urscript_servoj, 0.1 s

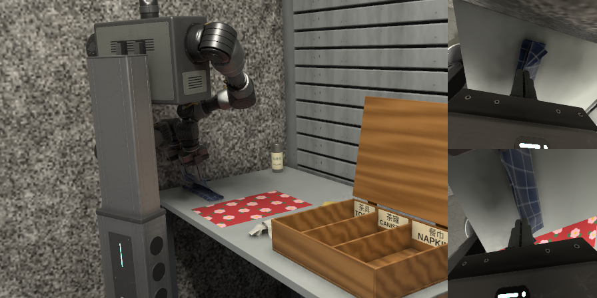R joints 59 -15 -113 87 -77 -44 132, 337 71 94, 27 2 -96, 86 -44 23, 2. L joints -9 -1 -13 112 20 -91 57, 391 189 91, 22 -10 -97, 88 -42 24, 2. Torso joints 943. Base. Camera -1255 -1229 639, 79 58 -21, 58 -81 -6
servoj([1.0365, -0.2614, -1.9802, 1.5132, -1.3436, -0.7708, 2.3034]) # right
rq_move(251) # right
servoj([-0.1484, -0.0134, -0.2249, 1.9606, 0.3492, -1.5847, 0.9924]) # left
rq_move(251) # left
set_torso([0.943])
set_base([0.000, 0.000, 0.0000])

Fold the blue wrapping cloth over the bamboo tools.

servoj([1.0112, -0.2666, -1.9954, 1.4936, -1.3127, -0.7887, 2.2841]) # right
rq_move(255) # right
servoj([-0.1655, -0.0192, -0.2105, 1.9444, 0.3476, -1.5634, 0.9765]) # left
rq_move(255) # left
set_base([0.000, 0.000, 0.0001])
